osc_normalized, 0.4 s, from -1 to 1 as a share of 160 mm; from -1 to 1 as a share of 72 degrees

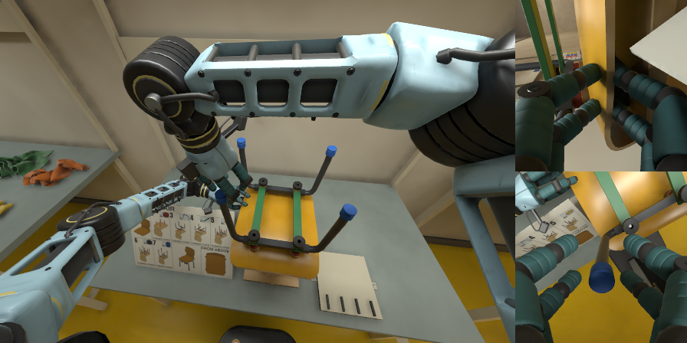R 369 93 1227, 17 -12 -98, -55 -83 0, 37, tips 19 -27 131, 19 27 131, -19 26 131, -19 -27 131. L 514 86 979, -12 -98 -17, 10 16 -98, 1, tips 18 10 130, 19 -7 130, -19 -6 130, -19 11 130. Base. Camera 136 9 1502, 72 6 -70, 8 -100 0

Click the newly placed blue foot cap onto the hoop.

[-0.004, 0.001, -0.003, 0.000, 0.000, 0.000, 0.51, 0.000, 0.032, -0.003, 0.000, -0.030, -0.003, 0.000, -0.023, -0.001, 0.000, 0.034, 0.001, 0.000, 0.000, 0.000, 0.000, 0.000, 0.000, 1.00, 0.000, 0.000, 0.000, 0.000, 0.000, 0.000, 0.000, 0.000, 0.000, 0.000, 0.000, 0.000, 0.000, 0.000, 0.000]
